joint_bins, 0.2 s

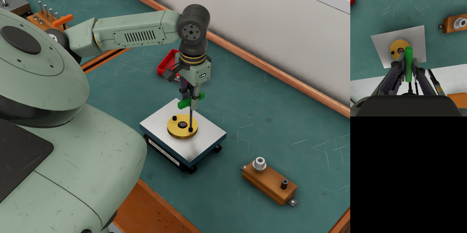R joints -54 107 62 117 60 105 134, 586 -59 201, -1 0 -100, -42 -91 1, 14. Torso joints 575. Base. Camera -151 -450 1006, 60 36 -72, 51 -86 -1

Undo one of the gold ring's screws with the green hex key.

125 135 132 128 125 121 140 0 127 128 128 128
